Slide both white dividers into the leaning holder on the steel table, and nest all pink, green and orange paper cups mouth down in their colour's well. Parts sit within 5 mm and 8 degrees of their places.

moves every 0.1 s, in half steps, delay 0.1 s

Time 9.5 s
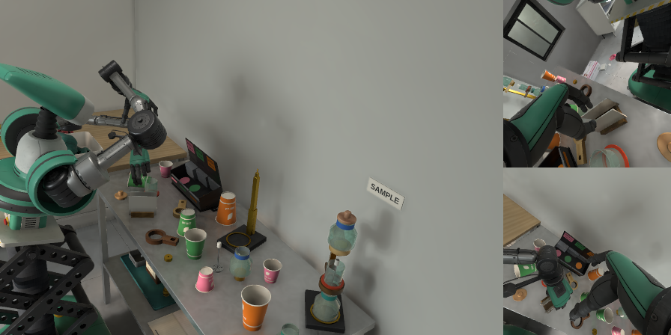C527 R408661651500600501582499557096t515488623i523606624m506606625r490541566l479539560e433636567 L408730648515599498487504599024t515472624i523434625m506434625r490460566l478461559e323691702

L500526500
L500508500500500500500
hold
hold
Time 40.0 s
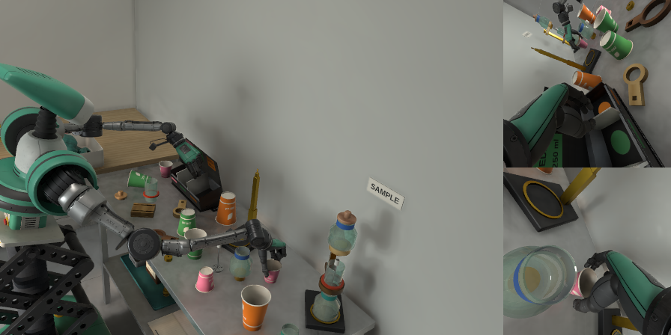C527 R540747555524596489541500591071t515504625i524590626m506590625r490540566l478539559e440708521 L460729677536592517441508581017t515469624i523437626m506438625r490460565l478461560e347692694

Rt500511500i500489500m500488500
Rt500511500i500489500m500490500
Rt500503500i500495500m500495500
Rt500499500i500500499m500499500
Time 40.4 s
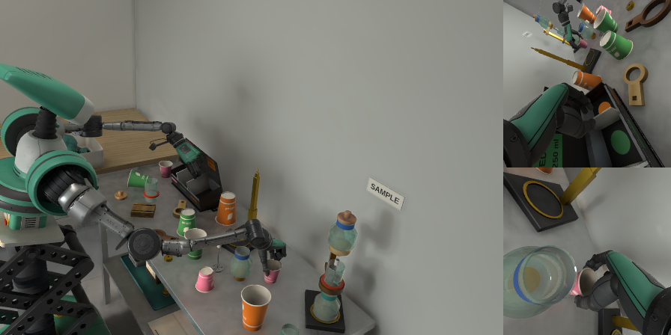C527 R540747555524596489541500591052t515513625i524579626m506580626r490540566l478539559e440708521 L460729677536592517441508581017t515469624i523437626m506438625r490460565l478461560e347692694

Rt500501500i500501500m500499500r500500499l501500499
Rt500503500i500499500m500498500r500500498l501500498
Rm500498499r500500498
Rm500497499r500501498
hold
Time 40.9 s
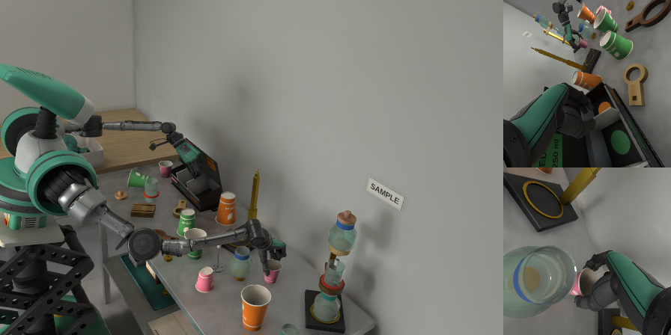C527 R540747555524596489541500591052t516512625i524578625m506579625r490540564l479539557e440708521 L460729677536592517441508581017t515469624i523437626m506438625r490460565l478461560e347692694

R500494500t500503500l500501499 L498494499t500502500i501498499m500497500
R500468500 L495470497498502499500t500508500i501492499m500492500
R497440501 L489444494496502495500t500513500i500487500m500487500e487480511
R493412505503502504500 L487422495489504486500t500517500i500484500m500484500e476482517
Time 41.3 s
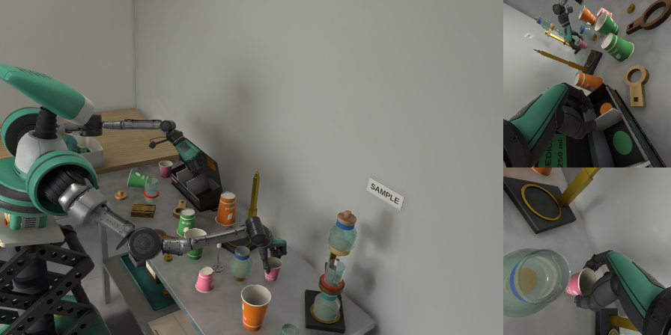C527 R540743555524596489541500591052t516512625i524578625m506579625r490541563l479540557e440707520 L459725676537591516442509581026t515474624i524432625m506432625r490460565l478461560e347691694

R490398511505502507500 L488414498483506476500t500518500i500483500m500483500
R483392520511504513500 L492422503479508471500i500487500m500487500
R475398530516506517500 L497438505477508470500i500493500m500493500
R470402536518508523500 L501450507477508470500
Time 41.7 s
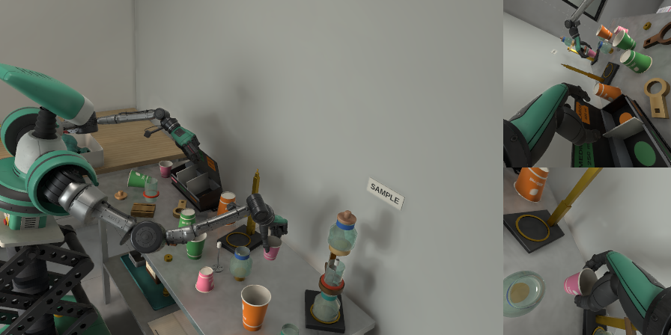C527 R537722559517598494544497590051t516513625i524578625m506579625r490541563l479540556e443701521 L458708675553585504449528581065t515493625i524413625m506413625r490460565l478461560e341690697

R465406541520508526500 L501454507477506470500
R462408543522508527500 L501456507477506470500
R462408543525508526500 L500456504478508468500
R460412547525508526500 L502458505478508468500
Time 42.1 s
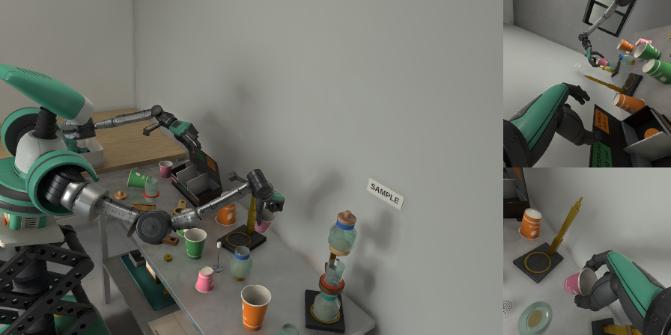C527 R529702568499600509550493586051t516513625i524578625m506579625r490541563l479540556e447694525 L458698676570570488462551577067t515494624i524412625m506412625r490460565l478461560e338697697

R460418551524510528500 L502458505478508468500e503534486
R459428558526510529500 L502458505477508470500e509532482
R459436562526510529500 L503458506477508470500e514532478
R459444566524510528500e504496522 L503458504478508468500
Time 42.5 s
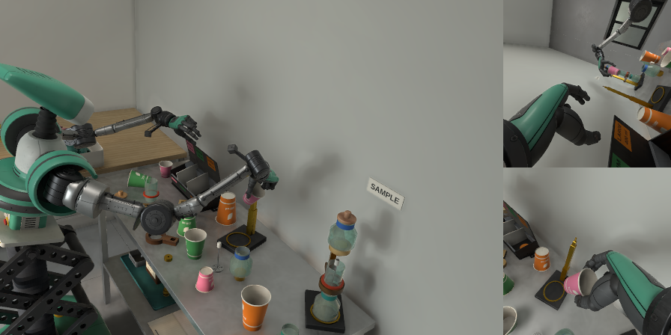C527 R518684582478593530559489580051t516513625i524578625m506579625r490541563l479540556e449689532 L459687677584546472484572568067t515494624i524412625m506412625r490460565l478461560e340706692

R460452569524508528500 L503458504478506468500
R460458574526508529500 L503458504477506470500
R459464575526510529500 L504458505477508470500
R458470577526510529500 L504458505478508468500e545524456
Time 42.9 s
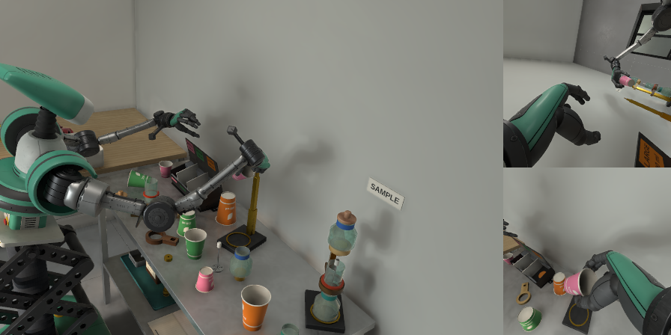C527 R510675596464582545566488575051t516513625i524578625m506579625r490541563l479540556e449690536 L460678677590524463502582557067t515494624i524412625m506412625r490460565l478461560e343711688

R459472580526510529500 L505458503478508468500e552522448
R459476580526510529500 L511458497478508468500e554512447
R458478582526510529500 L514456489477506470500e553500453
R457482583526510529500 L524460472480506474500
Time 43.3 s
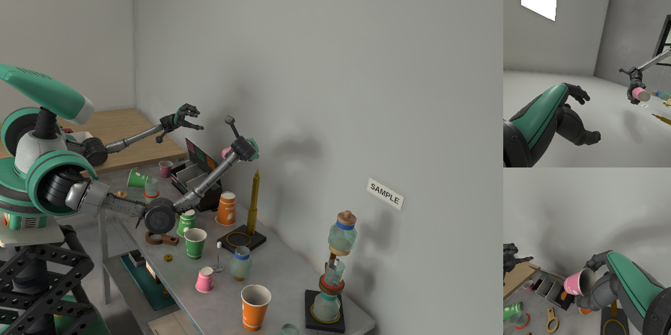C527 R500669613453563561573490567051t516513625i524578625m506579625r490541563l479540556e448697543 L462668677589496455525587543067t515494624i524412625m506412625r490460565l478461560e354714678

R457484583524508528500 L532468456484504478500
R458488586524508528500t499503499i500499500 L533484454491502486500
R458490586524510528500 L527494462
R458492584523510525500 L514500478
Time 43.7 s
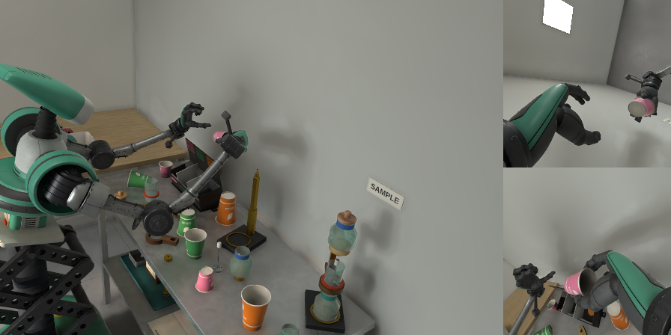C527 R491665632446541573579495561050t515513624i524578625m506579625r490541563l479540556e444705552 L468662669586480454538586534067t515494624i524412625m506412625r490460565l478461560e364713669

R462492577522508523500
R469494560518506518500
R479496541511504513500
R489498521505502507500
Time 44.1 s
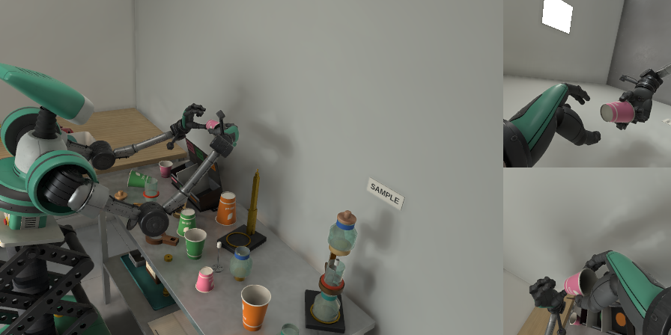C527 R483663648445521581583500556050t515514624i524578625m506579625r490541563l479540556e437713562 L469662667587480454538586534067t515494624i524412625m506412625r490460565l478461560e365712668

hold
hold
hold
L504504479496498498500t500494500i500506500m500506500
L510508463495494497500t500489500i500511500m500511500
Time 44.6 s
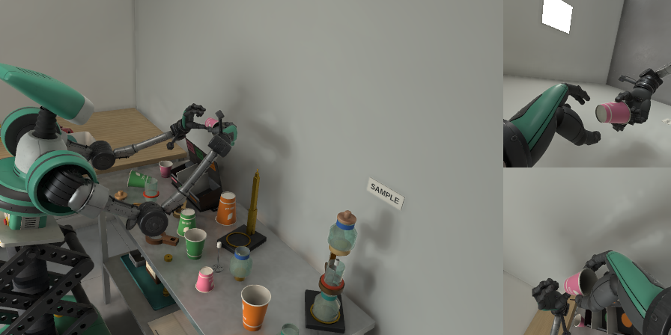C527 R482663649445520581583501556050t515514624i524578625m506579625r490541563l479540556e437713562 L469662667587480454538586534067t515494624i524412625m506412625r490460565l478461560e365712668

L515508458t500488500i500512500m500512500
L517502466t500489500i500511500m500511500e505502491
L512500481t500496500i500505500m500505500e504494502
Lt500497500i500504500m500504500e501498503
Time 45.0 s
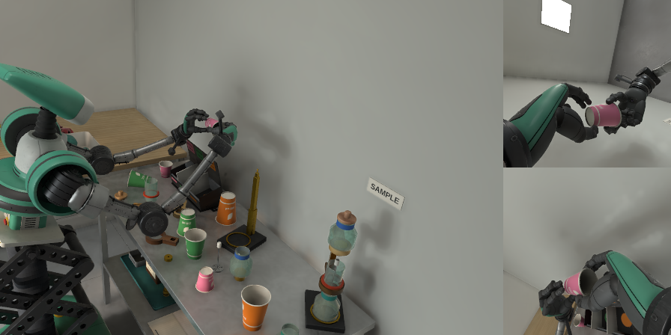C527 R482663649445520581583501556050t515514624i524578625m506579625r490541563l479540556e437713562 L472664659587478457538587533042t515482625i524425625m506425625r490460565l478461560e366715663

Rt501502500i500498500m500497500 Lt501499499i500501499m500501499l500500499
Lr500499499l500500498
Lt500497500i500502500m500503500r500499498
Lm500503500l501499498
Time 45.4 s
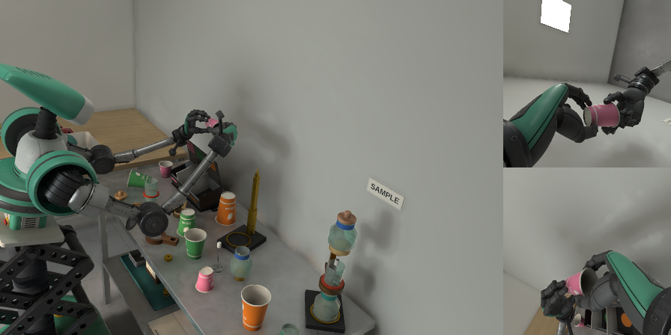C527 R482663649445520581583501556049t515513624i524577626m506578625r490541563l479540556e437713562 L473664659588478457538587533039t515481624i524428625m506427625r490460565l478461558e366715664

Rm500498500 Lr500500498
Rt500501500i500499500m500499500
R500500500t500499500i500501500m500501500
Rt500498500i500502500m500502500
Rt500498500i500503500m500502500
Rt500497500i500503500m500503500
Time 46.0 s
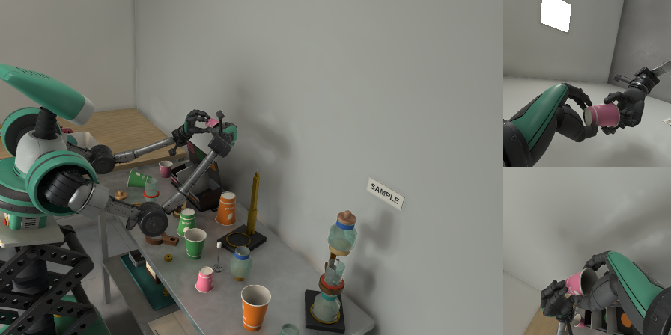C527 R482663649445520581583501556052t515512624i524578626m506579626r490541563l479540556e437713562 L473664659588478457538587533038t515481625i524429625m506428626r490460563l479460557e366715664

R500500496t500494500i500507500m500506500r500500501l500500501 L496498503
R515500476t500490500i500512500m500511500r500500502l500500502 L482500522
R530504450499500497500i500511500m500510500 L466502543504500500500
R536514426497494492500 L452514558516500504500
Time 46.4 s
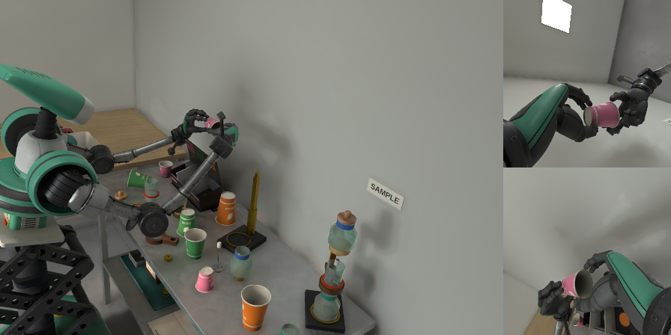C527 R485663646445520581583501556069t515504624i524588626m506588626r490541564l479540558e437713561 L471664662588478457538587533038t515481625i524429625m506428625r490460563l479460557e365716664

R532524413496488487500r500499501l500499501 L445524559527502509500e454496562
R519532411493482478500 L450534548533504510500e454488562
R504538419491478473500r500499501 L460534533535504511500e463482550
R498540427491476470500 L467536524535502511500
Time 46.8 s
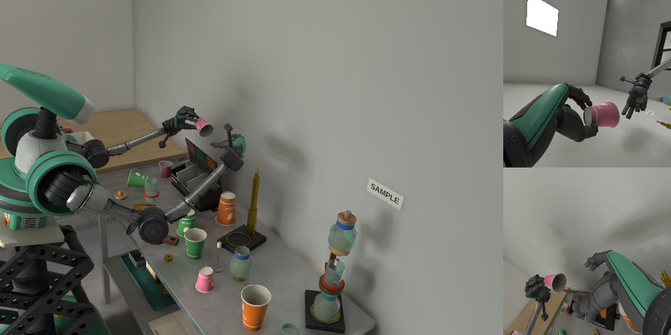C527 R490671626440532573575492565077t515501624i524592626m506592626r490540566l479539559e440713550 L459672674588495453532579552038t515481625i524429625m506428625r490460563l479460557e355715678

R496538430491476470500 L468534522536502509500
R495538432490476472500 L469536520535504511500
R496538435490476472500 L469534520536504512500
R495536436491476470500 L470534518536502512500
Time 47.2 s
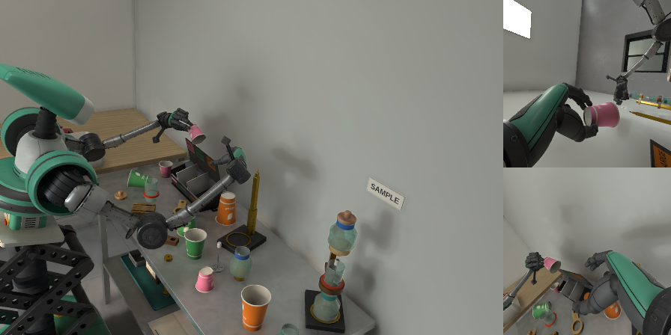C527 R489680611437550560560482578077t515501624i524592626m506592626r490540566l479539559e441712543 L452680678587515452527566570038t515481625i524429625m506428625r490460563l479460557e349711685

R494536438491476470500 L470532518536502512500
R491536439491476470500 L471534517535502511500
R493536440490478472500e502488449 L471532517535502511500e475476527
R494536438490478472500e501482433 L471534517536504512500
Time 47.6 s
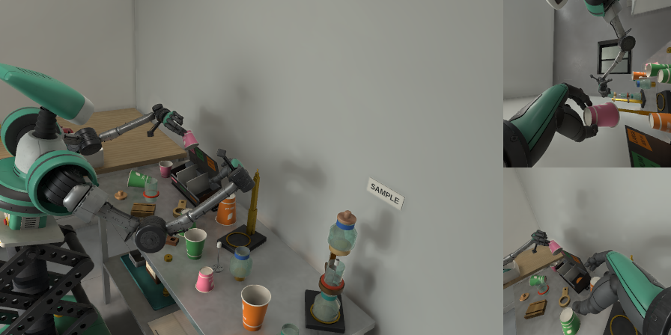C527 R488688597441566546541476588077t515501624i524592626m506592626r490540566l479539559e442710535 L446688682584534458523548585038t515481625i524429625m506428625r490460563l479460557e343707690

R494534438490476472500e500478430 L471532517537504510500
R493534440491476470500e497478433 L471534517535502511500
R493536440491476470500e491478435 L473536517535502511500
R491536439491476470500e488476435 L471534517536502512500
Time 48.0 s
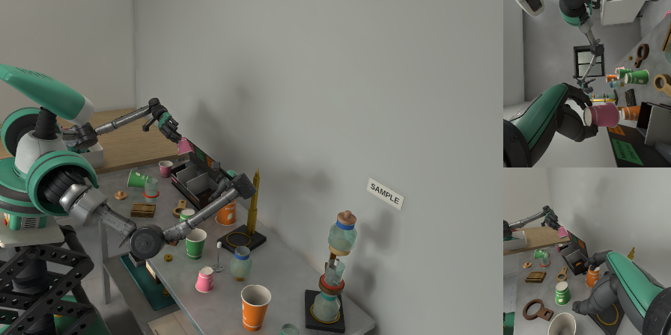C527 R487696585449579533523476594077t515501624i524592626m506592626r490540566l479539559e442707524 L441695686580549466521529593038t515481625i524429625m506428625r490460563l479460557e339704693

R492538437490478472500e485480443 L469534516536502512500
R492536437490478472500e482478443 L469534516535502511500
R490538436490476472500e481480445 L471536517535502511500
R490540436490476472500 L474542520536502512500
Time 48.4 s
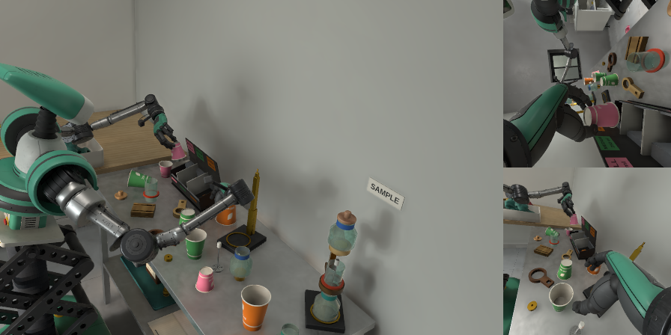C527 R486705569465592517499481598077t515501624i524592626m506592626r490540566l479539559e438701507 L433704690574564482521502598038t515481625i524429625m506428625r490460563l479460557e333700697

R491540435491476470500e473484448 L482544527535502511500
R492540433491476470500e468472440 L499546533531502509500
R489542429490478472500e463472440 L515546537525502508500
R489552429490478472500e461480446 L526536532515502506500
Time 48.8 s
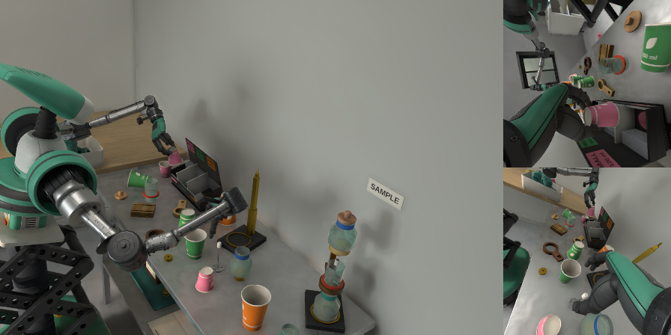C527 R485713556481598508481489597077t515501624i524592626m506592626r490540566l479539559e433698499 L432713697570572496523484596038t515481625i524429625m506428625r490460563l479460557e332699698

R492560433491478473500 L530522525
R492570446492482480500 L519510515
R493576462496490487500
R497566480497494494500
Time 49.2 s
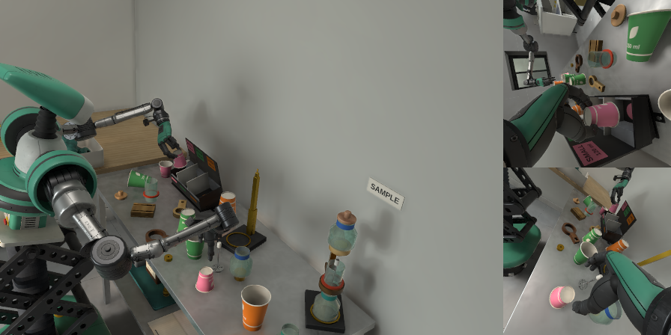C527 R485729543499600501466499594077t515501624i524592626m506592626r490540566l479539559e423699488 L436718701568573498524480595038t515481625i524429625m506428625r490460563l479460557e338697696

R499548493
R500526500
hold
hold
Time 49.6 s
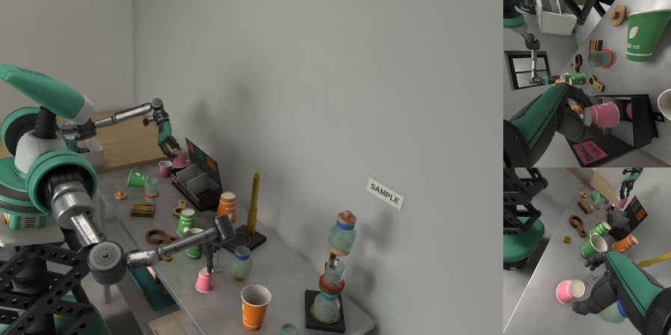C527 R485736542499600500465500594077t515501624i524592626m506592626r490540566l479539559e422701488 L436718701568573498524480595038t515481625i524429625m506428625r490460563l479460557e338697696

R498498499
hold
hold
R502520496t500505501i500498500m500498500 L505522503
R505540496501502498500t500510501i500493500m500492500 L510546507
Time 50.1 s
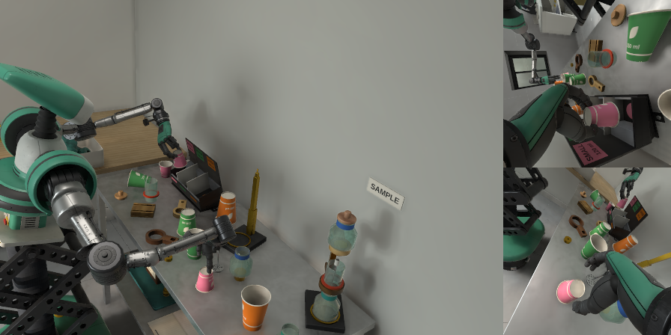C527 R485736542499600500465500594076t515501624i524592626m506592626r490540566l479539559e422701488 L436718701568573498524480595038t515481625i524429625m506428625r490460563l479460557e338697696

R504544497t500513500i500489500m500488500 L512560508
R501534498i500489500m500488500 L513558509
R500520500t500509500i500489500m500488500 L512558508
Rt500509500i500489500m500493500 L512554508
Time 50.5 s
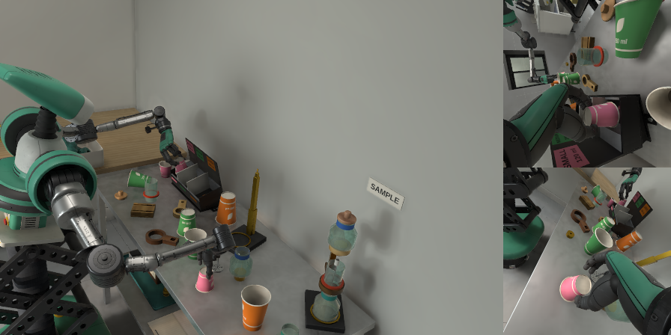C527 R485744541500600500465500594051t515514624i524580626m506579626r490540566l479539559e421704489 L439730703568573498524480595038t515481625i524429625m506428625r490460563l479460557e341701694

Rt500508500i500494500m500494500 L510546507
Rt500503500i500495500m500496500 L507532504
Rt500500499i499498499m500497499 L502516501
Rm500498499r500501498l500500499
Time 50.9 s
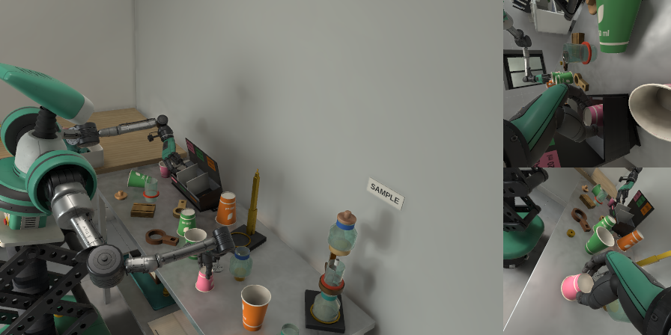C527 R485745541500600500465500594039t515519625i524573626m506574626r490540566l479539559e421704489 L441739705568573498524480595038t515481625i524429625m506428625r490460563l479460557e343703692

Rt500502499m500499499l500500498
Rt500504500i500499500m500498500r500500498
Li500501500m500501500
L502502501t500499500i500501500m500501500
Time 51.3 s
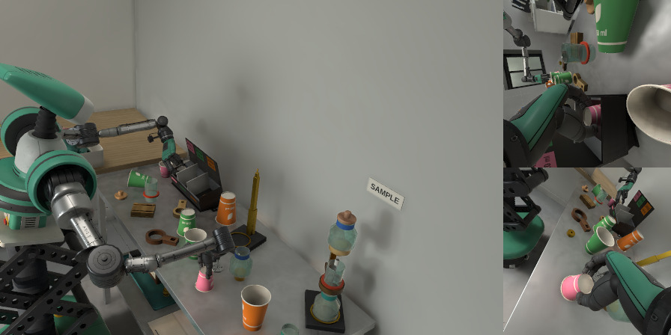C527 R485745541500600500465500594039t515518624i523572625m506573625r491541564l478539558e421704489 L441739705568573498524480595038t515481625i524429625m506428625r490460563l479460557e343703692

Rr499500499l501501499 Lt500501500i500499500m500499500
L500502500t500502500i500498500
L498496499t500502500i500497500m500498500
L495478497t500503500i500497500m500497500
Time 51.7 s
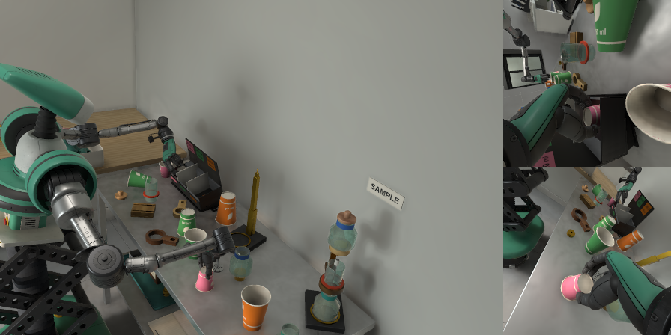C527 R485745541500600500465500594039t515519624i524572625m506572626r490540563l479540557e421704489 L441740705568573498524480595040t515482625i524428626m506427626r490460563l479460557e343703692

L491460495t500505500i500494500m500493500r500500501
L489456494t500504500i500494500r500500502l500500501
L492462494t500502500l500500502e489486512
L496478495r500500502
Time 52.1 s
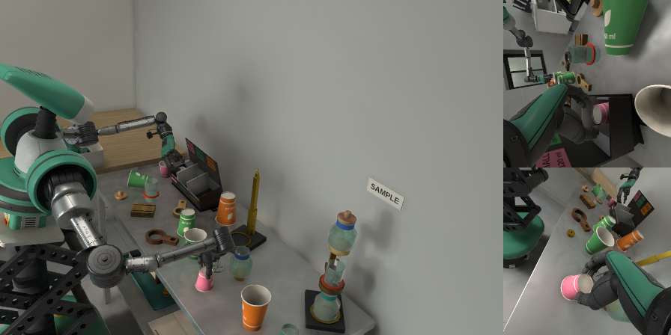C527 R485745541500600500465500594038t515519624i524572625m506572626r490540563l479540556e421704489 L439733704568573498524480595051t515487625i524421626m506421626r490460564l479460557e340701694

L498492499499500502500
Lr500500501l500501501
L500498500500500500500
R498494499 L498496499t500502500i500498500m500498500
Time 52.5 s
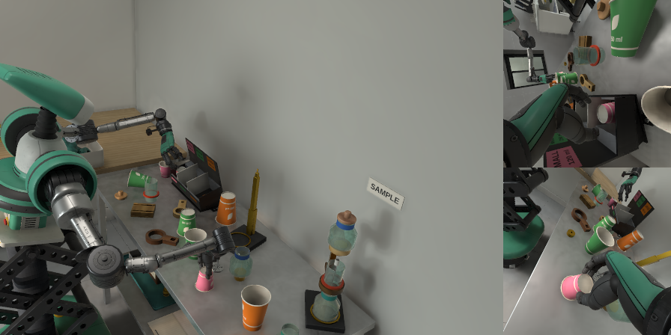C527 R485745541500600500465500594038t515519624i524571625m506572626r490540563l479540556e421704489 L439731703568574498524480595052t515487625i524420626m506420626r490460566l479461559e340700695

R500470500 L491476500499498502500t500507500i500492500m500492500
R500442500 L481458506498494504500t500513500i500487500m500487500
R497414505 L467464525494486508500t500512500i500488500m500488500
R494400512e514460494 L456484545489478512500
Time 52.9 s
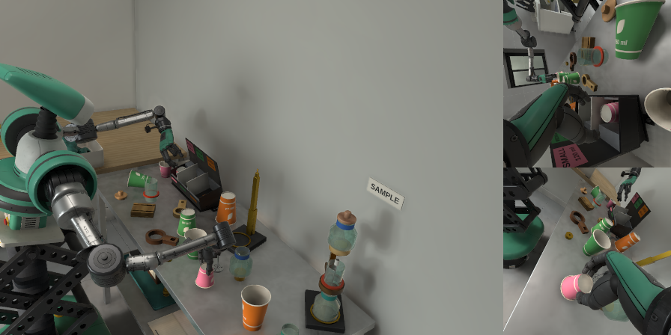C527 R485736541500600500465500594038t515519624i524571625m506572626r490540563l479540556e422701488 L436725704567575500521482596072t515496625i524410626m507410626r490460566l479461559e337699696

R486398531501502498500e513458493 L454502557487474516500
R480406548501504498500e513466498 L454514562486472518500
R470422566503506499500e511476501 L456520563486472518500
R464440578504508497500e510480503 L458524559487474516500
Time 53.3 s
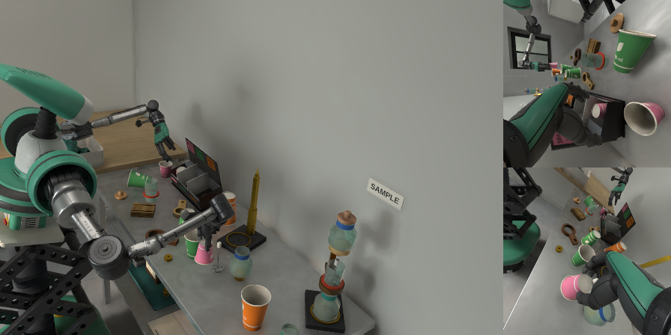C527 R483718547501600500467500594038t515519624i524571625m506572626r490540563l479540556e425695488 L427726715558581504506491599081t515501625i524405626m507405626r490460566l479461559e333698698

R458454589504508497500e510480503 L465536550492478512500
R456462594505508498500e512478504 L475550535495484509500
R455468596506508497500e517482511 L487552520497492505500
R457468597506510497500e524500524 L496538507
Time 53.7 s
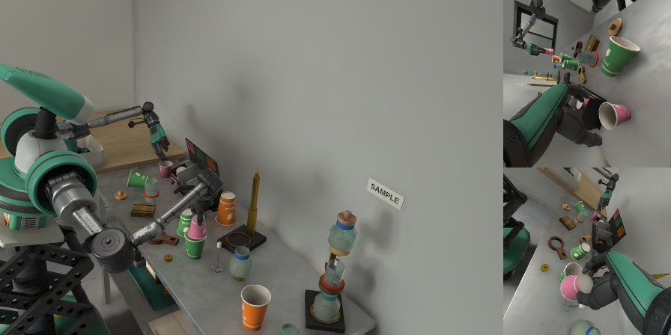C527 R473706568503600502473499596038t515519624i524571625m506572626r490540563l479540556e428688489 L419735726550587506489499599081t515501625i524405626m507405626r490460566l479461559e331699698

R457468597506510497500 L498522499
R457470597506508497500
R456474599505508496500t499503499i500498500m500497499
R455478600505508496500
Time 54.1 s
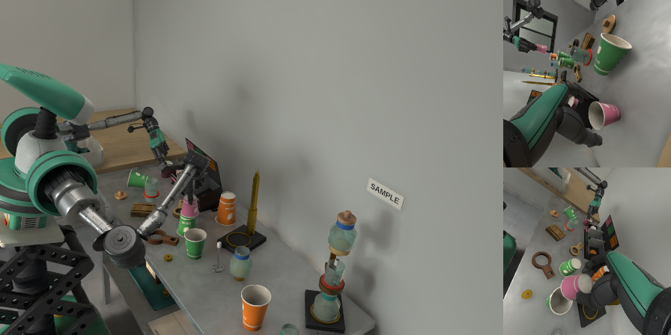C527 R463700588506600505479496598038t515519624i524571625m506572626r490540563l479540556e436694500 L419739726549587506489499599081t515501625i524405626m507405626r490460566l479461559e331700698

R455480600506508497500
R454484598506510497500
R454488598505510496500
R454492598505508496500
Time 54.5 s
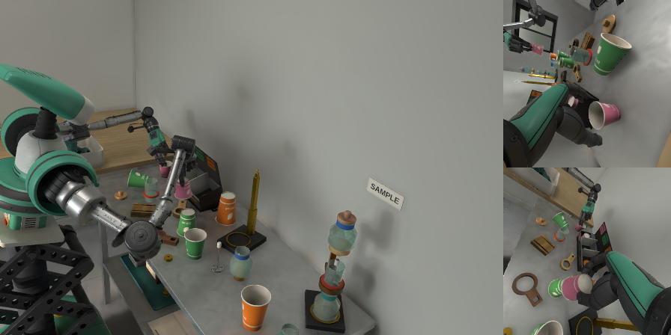C527 R455696607509599507485494599037t514519624i524571625m506572625r490540563l479540556e442697513 L419739726549587506489499599081t515501625i524405626m507405626r490460566l479461559e331700698

R453496599505508496500 L500500500
R453500599506508497500
R453506599506510497500
R456510599504510497500
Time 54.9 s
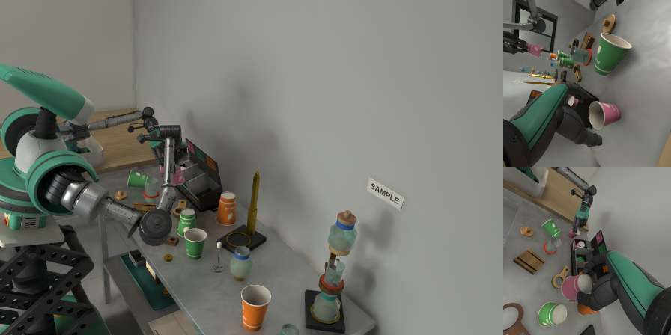C527 R443696630513599510492491599037t514519624i524570625m506571625r490540563l479540556e447699537 L419739726549587506489499599081t515501625i524405626m507405626r490460566l479461559e331700698

R456514599504508497500
R454516598505508496500
R455520596506510497500
R457522597506510497500
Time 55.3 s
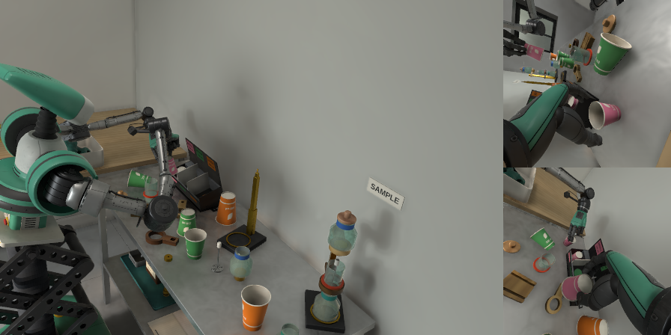C527 R433698651516598511498489599037t514519624i524570625m506571625r490540563l479540556e445699556 L419739726549587506489499599081t515501625i524405626m507405626r490460566l479461559e331700698

R458522598505508496500
R460524599505508496500
R471528600505508496500
R488532602504508497500t501503500
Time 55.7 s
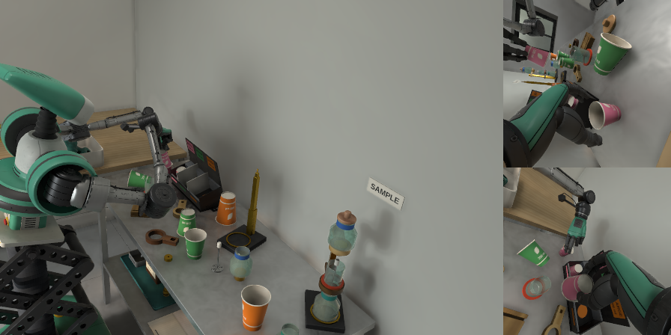C527 R424703672519597513504486599037t514519624i524570625m506571625r490540563l479540556e439698573 L419739726549587506489499599081t515501625i524405626m507405626r490460566l479461559e331700698

R515538598504506497500
R540542588504504497500
R557542572503504499500
R564538556
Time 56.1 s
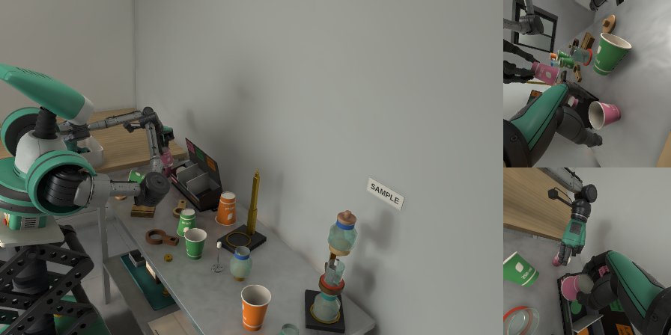C527 R427710690522597513508485599037t515519624i524570625m506571625r490540563l479540556e433697583 L419739726549587506489499599081t515501625i524405626m507405626r490460566l479461559e331700698

R557530538
R543522525e494492511
R526512511e499494502
hold
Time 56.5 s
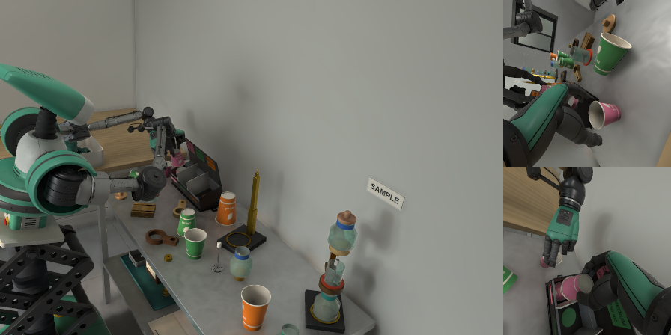C527 R438716700522597513509485598037t515519624i524570625m506571625r490540563l479540556e430695588 L419739726549587506489499599081t515501625i524405626m507405626r490460566l479461559e331700698

hold
hold
R503520504503500499500 L505518496499498502500i500502500m500502500
R506542510504498500500 L510538494t500497500i500503500m500503500
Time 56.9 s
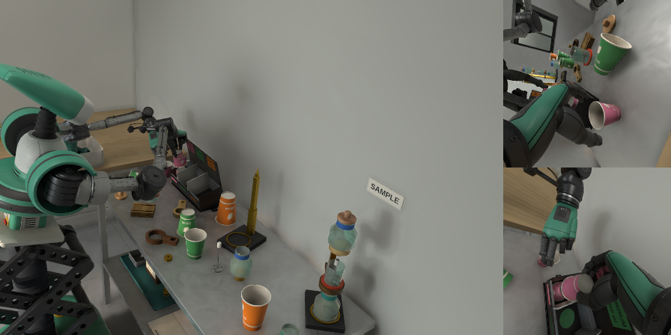C527 R438716700522597514509484598037t515519624i524570625m506571625r490540563l479540556e430695588 L419739726549587506489499599081t515501625i524405626m507405626r490460566l479461559e331700698

R511556510e497518496 L507544495
R513558509503500499500e502506496 L503534499
R514558507e498506499 L500518500
R510556507500500500500e496504503 Lm500501500r500500499l500500499
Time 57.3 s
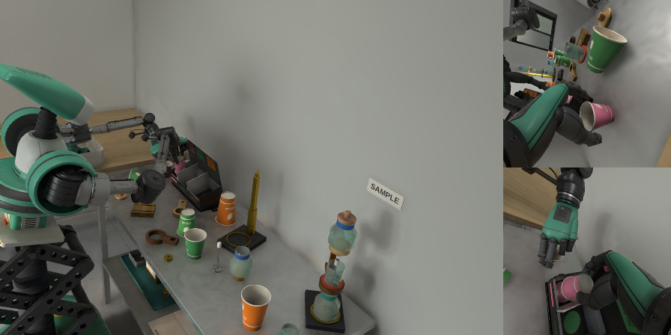C527 R441728703522596516508482598037t515519624i524570625m506571625r490540563l479540556e429698588 L420748725548587506489499599075t515498625i524408626m507408626r490460566l479461559e333702696

R508546506e498496504 L498500499t500501500i500499500m500500499r500500501l501500500
R507532504e502492501 Lt500499500i499501500m500501500r500500499l500500499
R504516502e503494499 Lm500501500r500500498
Li500501500l500499498
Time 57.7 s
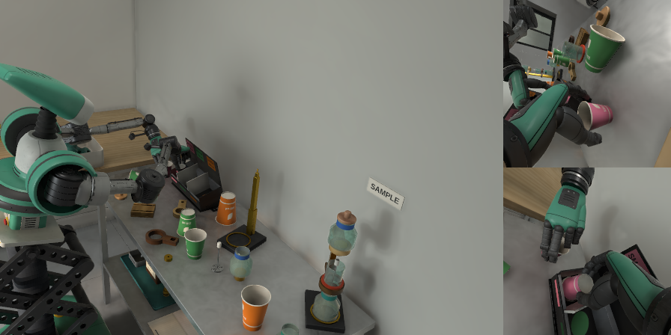C527 R443737704522596516508482598037t515519624i524571625m506571625r490540563l479540556e429697588 L420748725549587506488499599075t515498625i524408626m506409625r490460565l479461559e333703696

Lm500501500r500500498
Lt500501500i500499500r500500502l501500502
Rt500503500i500499500m500499500 Lt500499500i500501500m500501500r500500501l500500501
R500500500t500501500 Lt500498500i500504500m500505500r500500502l500501502
R500502500t500499500i500501500m500501500 Lt500492500i500510500m500510500r500500501l500500501
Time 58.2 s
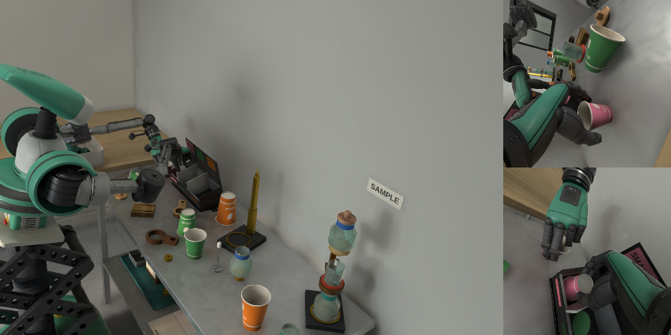C527 R443738704522596516508482598038t515518624i524571626m506572626r490540563l479540556e429697588 L420748725549587506488499599073t515497625i524409626m506410625r490460565l479461559e333703696

R500502500t500499500m500501500 Lt500491500i500511500m500512500
R500498500t500498500i500502500m500502500 Lt500491500i500511500m500505500
R495480497t500498500i500503500m500503500 Lt500491500i500505500m500505500
R490460493t500495500i500507500m500506500r500500501 Lt500502500i500500499m500502500
